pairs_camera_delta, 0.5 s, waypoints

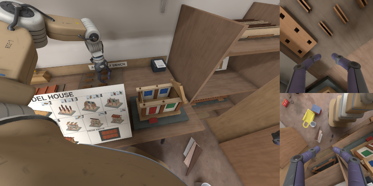R 384 132 231, 0 65 76, -90 -33 27, 34, tips 0 -25 146, 0 25 147. L -234 -96 656, 1 65 76, 49 -67 56, 27, tips 0 22 146, 0 -22 146. Base. Head 25 50. Camera 549, 0 -64 -77

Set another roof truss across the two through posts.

R: position x=-1 y=+0 z=+0 grip=+1 thumb thumb_x=+0 thumb_y=+0 thumb_z=+0 index index_x=+0 index_y=+0 index_z=+0 | L: position x=-1 y=+0 z=+0 rotation rx=+0.0 ry=+0.1 rz=+0.0 grip=-1 index index_x=+0 index_y=+0 index_z=+0 | base forward=-23 left=+33 turn_left=+17.0 | head pan=-0.2 tilt=+0.0
